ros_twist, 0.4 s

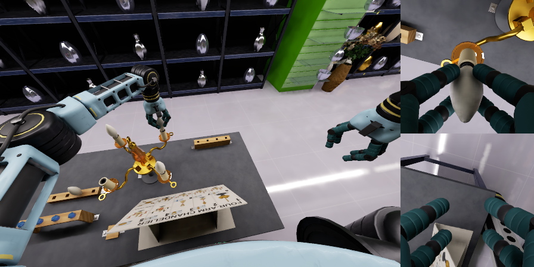R 275 -470 400, 0 0 -100, -96 -27 0, 33, tips 18 -25 131, 19 24 131, -19 24 131, -19 -24 131. L 592 92 288, -1 0 -100, -28 96 0, 11, tips 19 13 132, 19 -15 132, -19 -15 132, -19 14 132. Base. Head -10 50. Camera 129 -15 736, 63 -11 -77, -17 -98 0

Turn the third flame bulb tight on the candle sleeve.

right_twist: {linear: {x: 0.000, y: 0.000, z: 0.000}, angular: {x: 0.00, y: 0.00, z: 0.00}}
right_gripper: {position: 0.033}
right_thumb: {thumb_x: 0.000, thumb_y: 0.000, thumb_z: 0.000}
right_index: {index_x: 0.000, index_y: 0.000, index_z: 0.000}
right_middle: {middle_x: 0.000, middle_y: 0.000, middle_z: 0.000}
right_ring: {ring_x: 0.000, ring_y: 0.000, ring_z: 0.000}
left_twist: {linear: {x: 0.002, y: 0.000, z: 0.000}, angular: {x: -0.01, y: 0.01, z: -0.43}}
left_gripper: {position: 0.000}
left_thumb: {thumb_x: 0.000, thumb_y: -0.024, thumb_z: -0.013}
left_index: {index_x: 0.000, index_y: 0.038, index_z: -0.017}
left_middle: {middle_x: 0.000, middle_y: 0.038, middle_z: -0.019}
left_ring: {ring_x: 0.000, ring_y: -0.039, ring_z: -0.017}
cmd_vel: {linear: {x: 0.000, y: 0.000}, angular: {z: 0.000}}
head: {pan: 0.00, tilt: 0.00}
